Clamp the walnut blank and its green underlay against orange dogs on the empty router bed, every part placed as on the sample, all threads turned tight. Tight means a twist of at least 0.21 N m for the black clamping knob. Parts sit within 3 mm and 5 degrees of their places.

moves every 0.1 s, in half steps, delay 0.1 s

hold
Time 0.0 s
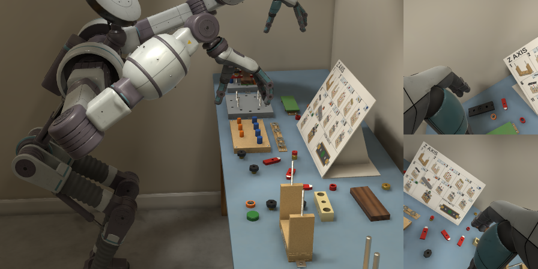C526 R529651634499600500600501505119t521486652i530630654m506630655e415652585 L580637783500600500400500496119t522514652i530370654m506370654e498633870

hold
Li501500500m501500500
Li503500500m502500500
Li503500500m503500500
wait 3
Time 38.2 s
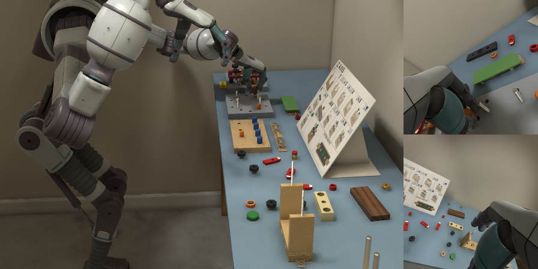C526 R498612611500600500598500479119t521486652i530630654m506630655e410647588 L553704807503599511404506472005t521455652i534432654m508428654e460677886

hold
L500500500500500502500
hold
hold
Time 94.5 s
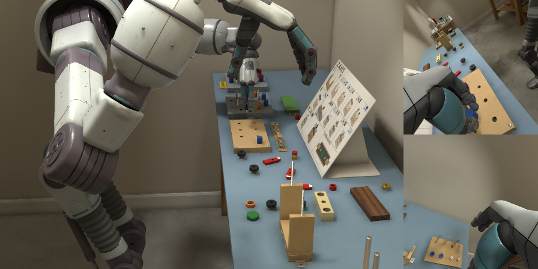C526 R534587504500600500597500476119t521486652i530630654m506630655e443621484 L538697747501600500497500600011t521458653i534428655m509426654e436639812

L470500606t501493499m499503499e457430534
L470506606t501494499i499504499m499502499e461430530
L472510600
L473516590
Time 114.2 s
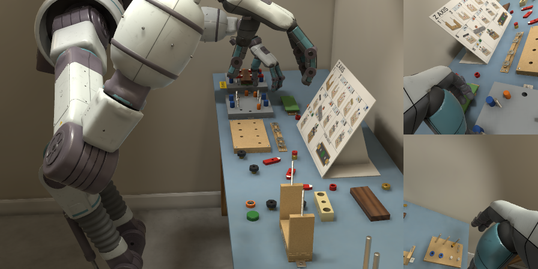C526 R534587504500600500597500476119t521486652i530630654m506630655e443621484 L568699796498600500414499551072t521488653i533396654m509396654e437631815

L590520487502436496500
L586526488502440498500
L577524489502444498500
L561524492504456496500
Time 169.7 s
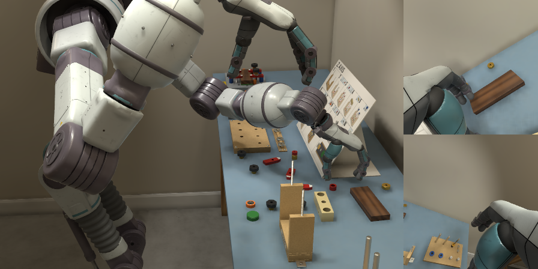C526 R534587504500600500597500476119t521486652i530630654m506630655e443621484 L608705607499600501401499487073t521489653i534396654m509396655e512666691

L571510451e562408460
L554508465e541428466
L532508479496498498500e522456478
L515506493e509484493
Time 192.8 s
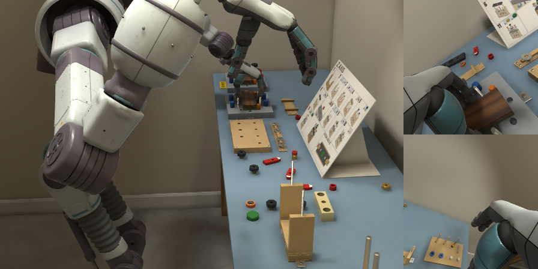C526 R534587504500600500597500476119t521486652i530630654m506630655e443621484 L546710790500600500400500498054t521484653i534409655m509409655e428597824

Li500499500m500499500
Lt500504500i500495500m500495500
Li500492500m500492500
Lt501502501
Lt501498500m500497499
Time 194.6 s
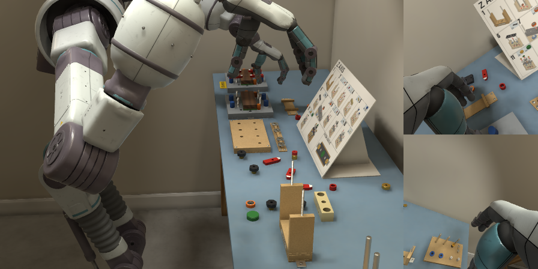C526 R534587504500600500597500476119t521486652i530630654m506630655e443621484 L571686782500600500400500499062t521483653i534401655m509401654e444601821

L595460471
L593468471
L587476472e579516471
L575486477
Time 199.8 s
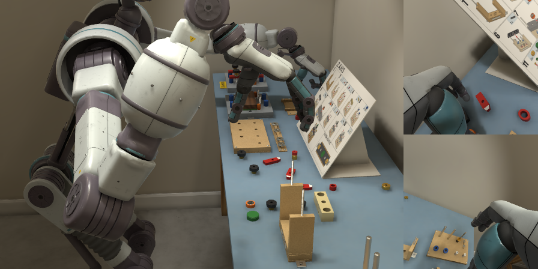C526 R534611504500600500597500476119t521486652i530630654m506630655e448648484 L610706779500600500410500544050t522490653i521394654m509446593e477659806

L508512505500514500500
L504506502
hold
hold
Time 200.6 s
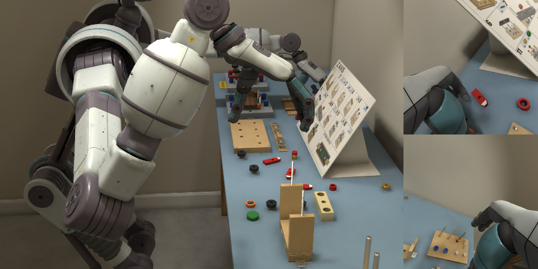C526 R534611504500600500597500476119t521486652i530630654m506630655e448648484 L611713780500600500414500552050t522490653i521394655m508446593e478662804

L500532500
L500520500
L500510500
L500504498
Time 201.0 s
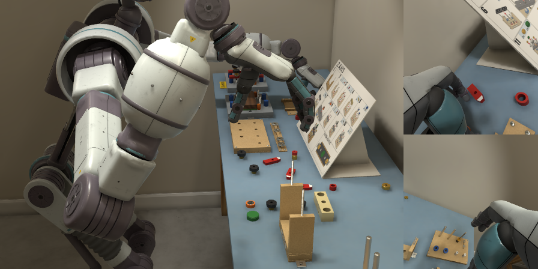C526 R534611504500600500597500476119t521486652i530630654m506630655e448648484 L611717780500600500414500551050t522490653i521394655m508446593e478664804

L499502494
L497502490
L495500485e495494506
L496500483
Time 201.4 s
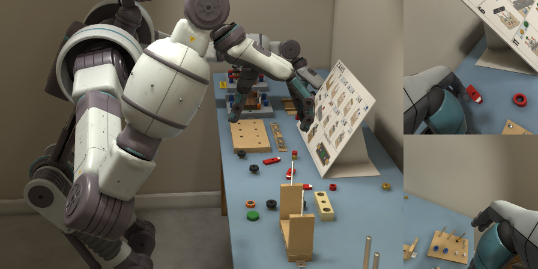C526 R534611504500600500597500476119t521486652i530630654m506630655e448648484 L610718778500600500414500551050t522490653i521394655m508446593e478664804

L495498485
L497500490
L498498498
L500498502
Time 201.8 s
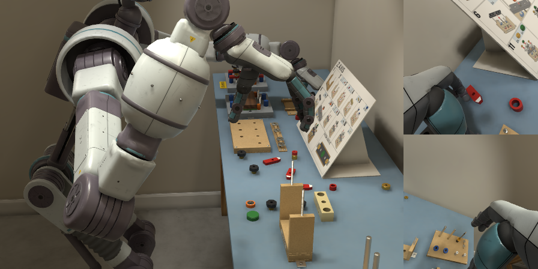C526 R534611504500600500597500476119t521486652i530630654m506630655e448648484 L610717776500600500414500551050t522490653i521394655m508446593e477664804

L502498504
hold
hold
hold
L500480500500502500500t500498499i500504496
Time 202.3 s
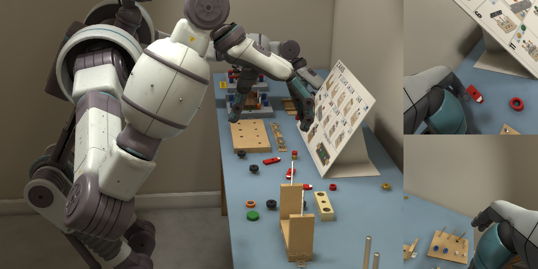C526 R534611504500600500597500476119t521486652i530630654m506630655e448648484 L610717776500600500414500551050t522490653i521394655m508446593e477663804

L500460498500506500500t500495495i501507491
L505444494500518500500t501491487i502509486
L507444489500532500500t503489482i503508485
L512434483498548500500t502492486i502508490
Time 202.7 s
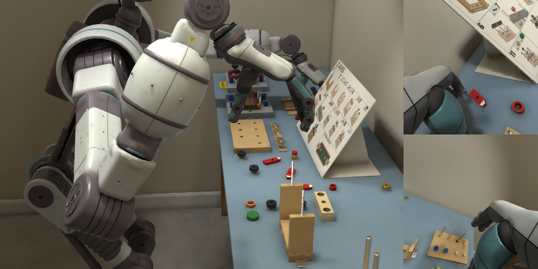C526 R534611504500600500597500476119t521486652i530630654m506630655e448648484 L610709775500600500419500559036t523481644i523405642m508446593e481661804

L514426479498560502500t501492493i502509496
L516418479500568502500t500495497i501503499
L516416477500568502500t500497499i501504500
L516416475500568502500t500495500i500503500
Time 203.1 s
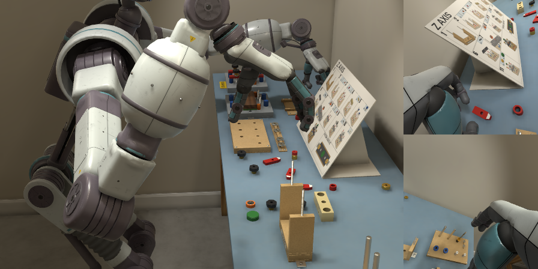C526 R534611504500600500597500476119t521486652i530630654m506630655e448648484 L613694772501600500451500587023t524472633i526413635m508446593e496656797

L514418477500566502500t500501500i500504500
L512428479500560502500t501497499i501507498m500500497e581444450
L510444483502550502500t500499500i499500500m501500500
L509472489502534502500t500499500i500500499m500500501
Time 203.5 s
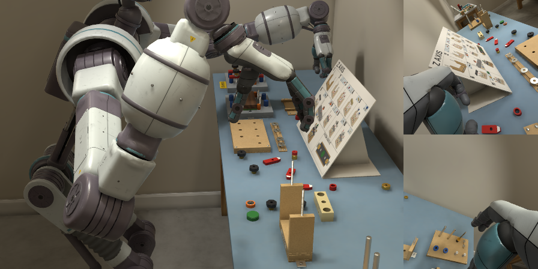C526 R534611504500600500597500476119t521486652i530630654m506630655e448648484 L615678767501600499493501600017t525470633i526419634m508446591e512646787

L505504492502522502500t499499500i499497501
L502540496500516502500
L504564496500514502500t500499500
L505592494500516500500i500499500
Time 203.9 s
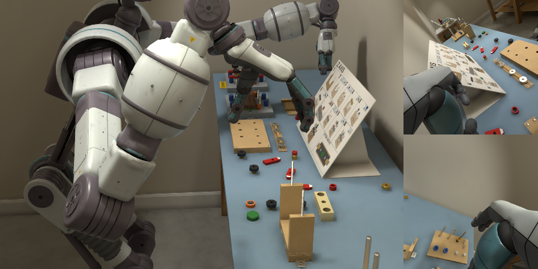C526 R534611504500600500597500476119t521486652i530630654m506630655e448648484 L616681766500600499509501600017t524468633i525416635m508446593e517647782

R500500500 L505606494502518500500
L503610492502520500500
L503598494500518500500
L503578494500514500500
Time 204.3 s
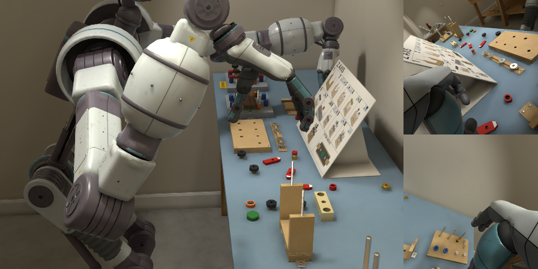C526 R534611504500600500597500476119t521486652i530630654m506630655e448648484 L617702764500600500522500597017t524468633i526416635m508446593e520653775

L502554496500508500500
L500526498502504498500
Le500496504
hold
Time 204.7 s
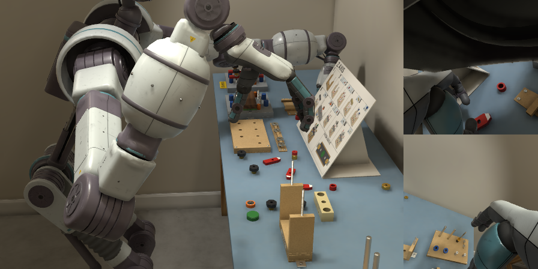C526 R534611504500600500597500476119t521486652i530630654m506630655e448648484 L618712764500600500528500596017t524468633i526416635m508446593e521655773

L500498500500500500500
L502502500
L506516503500498500500
L508532503500496500500
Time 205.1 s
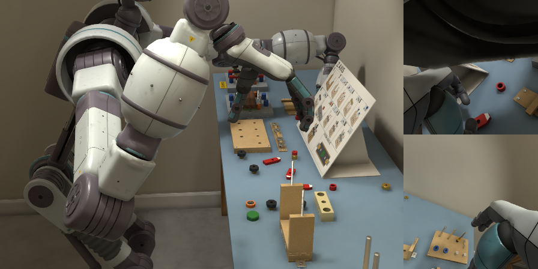C526 R534611504500600500597500476119t521486652i530630654m506630655e448648484 L618712764500600500528500596017t524468633i526416635m508446593e522655772

L506546503
L502548500500498500500
L500540500
L500528500
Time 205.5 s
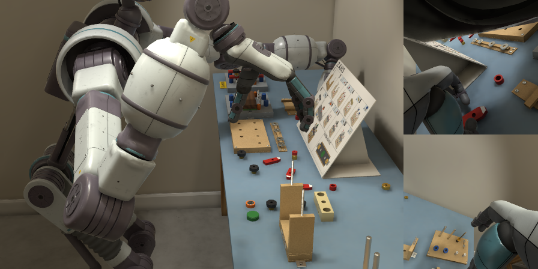C526 R534611504500600500597500476119t521486652i530630654m506630655e448648484 L619721764500600500525500597017t524468633i526416635m508446593e523657768

L500516500
L500508500
hold
hold
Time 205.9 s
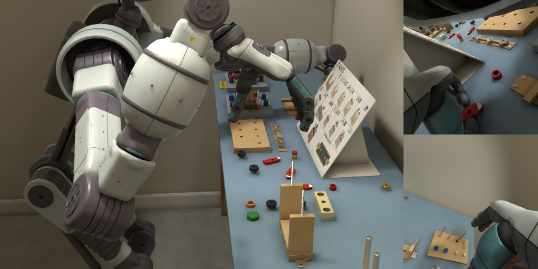C526 R534611504500600500597500476119t521486652i530630654m506630655e448648484 L619724764500600500525500597017t524468633i526416635m508446593e524657767

Lt500497500i500503501
Lt500495500i500504501
Li500504501
Li501505500
L500504502i501505500
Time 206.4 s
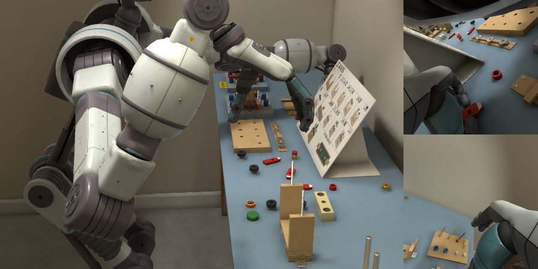C526 R534611504500600500597500476119t521486652i530630654m506630655e448648484 L619724764500600500525500597011t524464633i526420635m508446593e524657767

Lt500498500i501505500
Lt500502500i499500500
Lt500500499i500501499m500500499
Lt500497498i500502499m500500496
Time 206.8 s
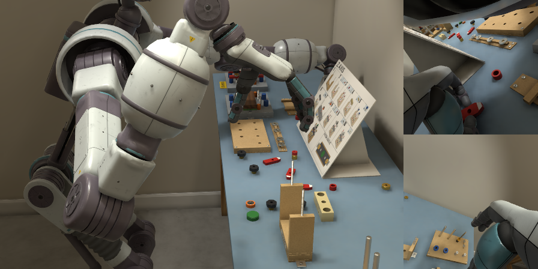C526 R534611504500600500597500476119t521486652i530630654m506630655e448648484 L619724764500600500525500597009t524464633i526423635m508446593e524657768

Lt501495498i501504499
Lm500500496
Lt501495499i501505499m500500496
Lt500495499m500500496
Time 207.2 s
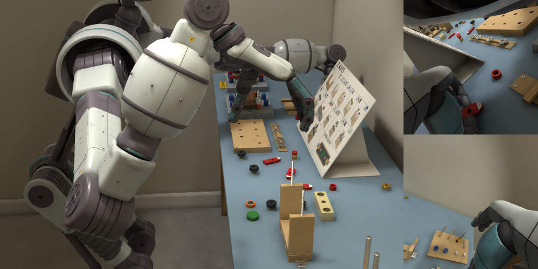C526 R534611504500600500597500476119t521486652i530630654m506630655e448648484 L619724764500600500525500597007t525462632i527424634m508446588e524657767

Lm500500496
Lm501500496
L498494502m501500496
L496478502e490494519
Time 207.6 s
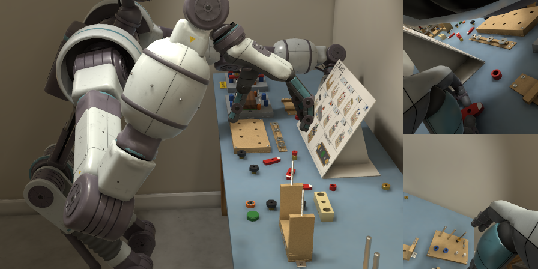C526 R534611504500600500597500476119t521486652i530630654m506630655e448648484 L619724764500600500525500597007t524462633i527424635m509446583e523657768

L482466502500498500500t501494498i501505498m500499497e472498541
L461462506
L435466512500496500500
L414464516498492500500
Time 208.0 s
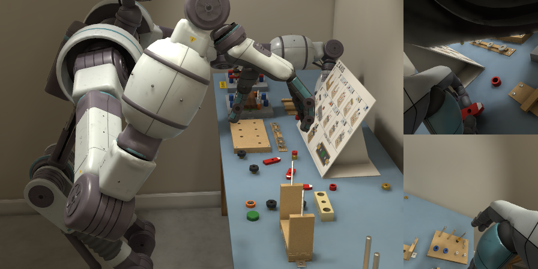C526 R534611504500600500597500476119t521486652i530630654m506630655e448648484 L613718765500600501524499597007t524462633i527424635m509445579e513659779

L402466519498490500500
L395466522498490502500
L395468522498490502500e389494584
L397468524498490502500e388480580
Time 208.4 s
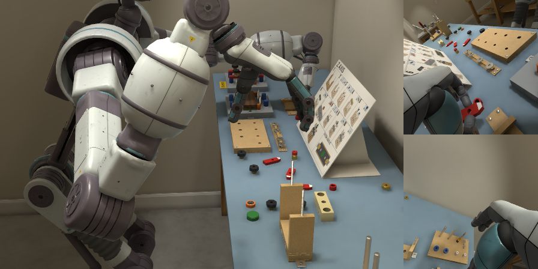C526 R534611504500600500597500476119t521486652i530630654m506630655e448649484 L593711769500600501518499598007t524462633i527424635m509445579e490661798

L397470526496488502500
L397470528496486502500
L400474535498484502500
L410478540498484502500
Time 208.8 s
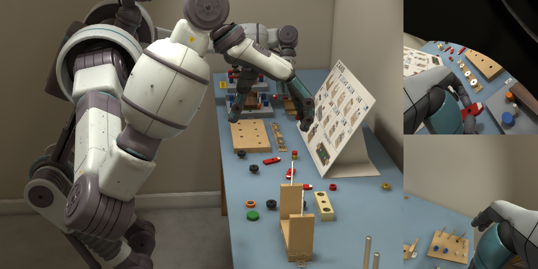C526 R534611504500600500597500476119t521486652i530630654m506630655e448648484 L572705774500600501509499600007t524462633i527424635m509445579e467654812

L428490537498484502500
L451502531498486500500
L474508522498490500500
L491506511
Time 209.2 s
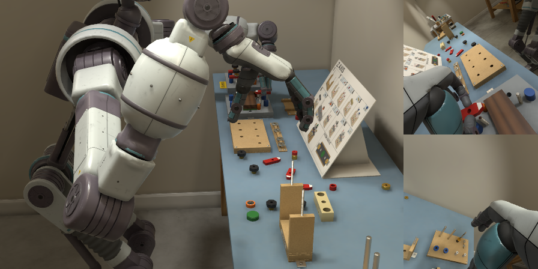C526 R534611504500600500597500476119t521486652i530630654m506630655e448648484 L559703781501600501498499600007t524462633i527424635m509445579e453645819

hold
hold
hold
L500502502500490500500
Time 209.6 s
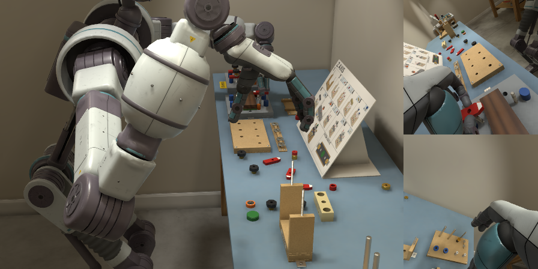C526 R534611504500600500597500476119t521486652i530630654m506630655e448648484 L559704781500600500497500600007t524462633i527424635m509445579e453645819

L502506504500484500500
L500508504500488500500
L500506502
L500502500500498500500
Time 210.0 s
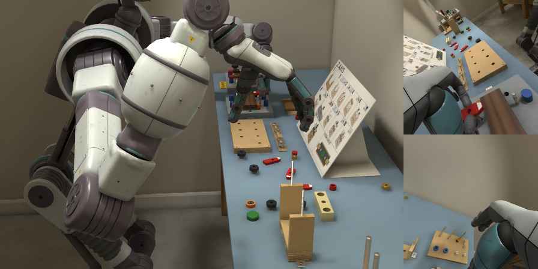C526 R534611504500600500597500476119t521486652i530630654m506630655e448648484 L558705782500600500490500599007t524462633i527424635m509445579e451644819

hold
hold
L500500500
L500502500
L500506500
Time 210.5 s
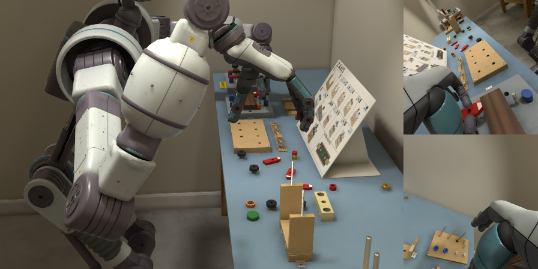C526 R534611504500600500597500476119t521486652i530630654m506630655e448648484 L559705782500600500489500599007t524462633i527424635m509445579e451644819

L500508500e502496500
L500510500
L500510500
L498514500
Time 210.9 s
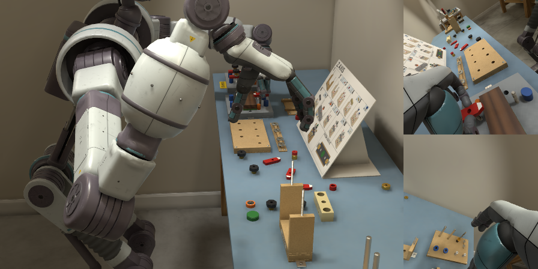C526 R534611504500600500597500476119t521486652i530630654m506630655e448648484 L559707782500600500489500599007t524462633i527424635m509445579e451643819

L500512500
L500512500
L500512500t502495499i500506498
L500512500
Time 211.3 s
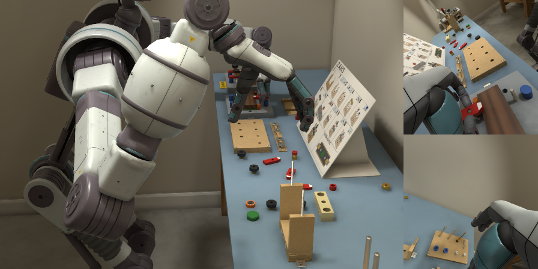C526 R534611504500600500597500476119t521486652i530630654m506630655e448648484 L559710782500600500489500599007t525462633i527424635m509445579e451644819

L500510500
L500510500
L500508500
hold
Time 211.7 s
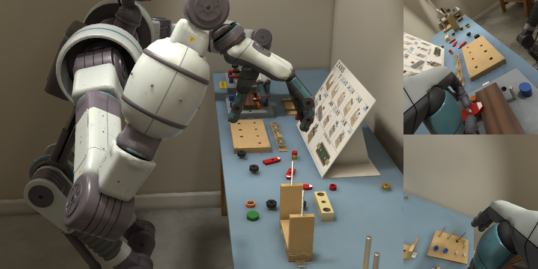C526 R534611504500600500597500476119t521486652i530630654m506630655e448648484 L559712782500600500489500599007t525462633i527425635m509445579e451645819

hold
Lt500497499i500503499
Lt501500500i500501500
Lt500501500i500499500
hold
Lt500501500i500499500
Lt500501500i500499500
Lt500506502i499494500m500500501
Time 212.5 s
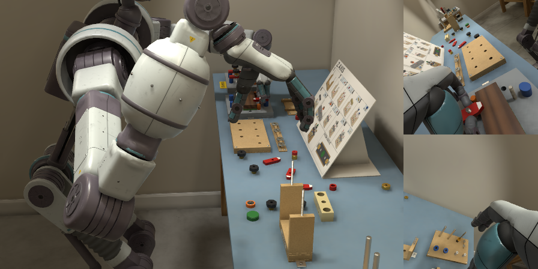C526 R534611504500600500597500476119t521486652i530630654m506630655e448648484 L559712782500600500489500599010t525464634i526423635m509445579e451645819

Lt499506500i499492500m500501506
Lt499502499i499495500m500502509
Lt499498499m500501509
Lm499500507
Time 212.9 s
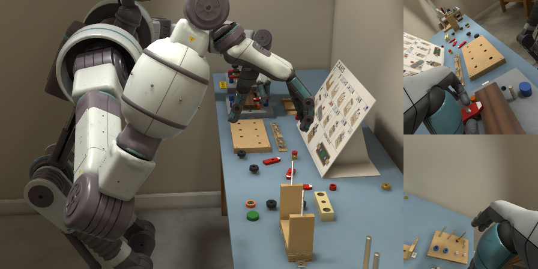C526 R534611504500600500597500476119t521486652i530630654m506630655e448648484 L559712782500600500489500599018t525469633i525416635m509446587e451645819

L500498500
L500490500m500499503
L500474498
L500464484
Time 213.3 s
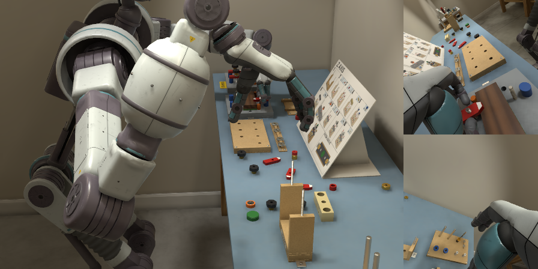C526 R534611504500600500597500476119t521486652i530630654m506630655e448648484 L559711782500600500489500599016t524467634i525416635m509446592e451644819

L499464464500498500500
L500476442500496500500
L501494430500494500500
L500514420500492500500
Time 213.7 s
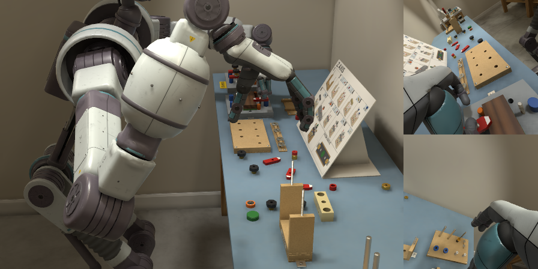C526 R534611504500600500597500476119t521486652i530630654m506630655e448648484 L559704773500600500487500599016t524467634i525416635m509445593e451644819

L498530413500492500500e511520493
L498534419498494500500e511522493
L500530438498496500500
L499520464
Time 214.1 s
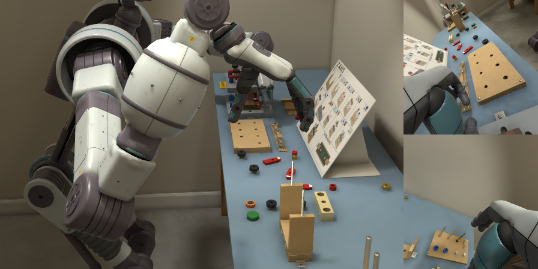C526 R534611504500600500597500476119t521486652i530630654m506630655e448648484 L558710757500600500483500598016t524467634i525416635m509445593e453649818

hold
hold
hold
L500500500
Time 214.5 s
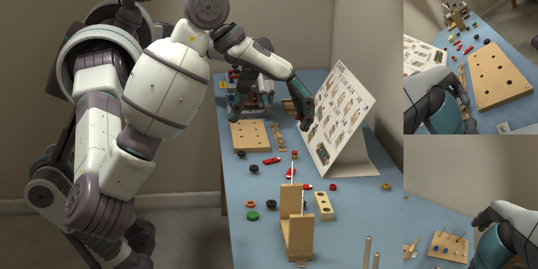C526 R534611504500600500597500476119t521486652i530630654m506630655e448648484 L558712754500600500482500598016t524467634i525416635m509445593e454650817

R500496500 L502494500
R498482500e500484502 L502480500500500498500e497502494
R496462500500500498500e498468502 L502462500e493498489
R496444500e496452500 L502446500e493490487
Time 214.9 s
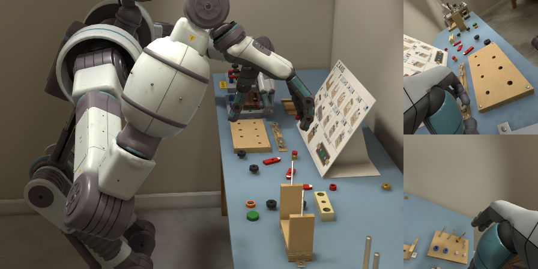C526 R534608504500600500597500476119t521486652i530630654m506630655e448645484 L559709753501600500482500598016t524467634i525416635m509445593e453649816

R498444500500500498500e496444498 L500442500500500500500e495486487
R498446500e496448500 L502446500e495482487
R498452500e494452501 L502452500500500500500e495478487
R500456500e494454501 L502456498e497476486
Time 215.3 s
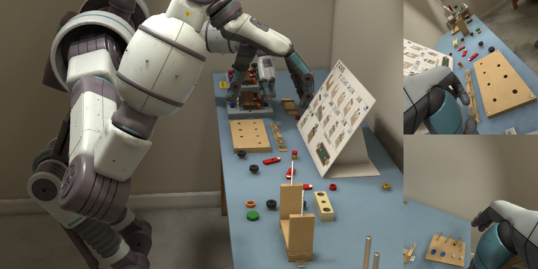C526 R533597504502600500597498476119t521486652i530630654m506630655e447634484 L559697754501600500482501598016t524467634i525416635m509445593e452646814

R500456500e492452501 L500456500e495476485
R500460500e490452501 L498460500e496480483
R502468500e488458503 L496470500e494486479
R506482501500500502500e487468507 L496486500500500502500e494492475
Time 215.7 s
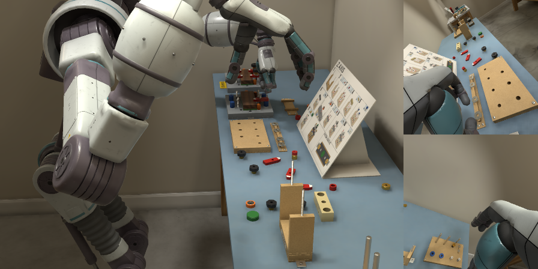C526 R533588504501600500597499476119t521486652i530630654m506630655e445624484 L559688754502600500482501598016t524467634i525416635m509445593e451641810

R508500501 L496504500e496504480
R506508501500500502500 L496512500502500502500
hold
L504490500
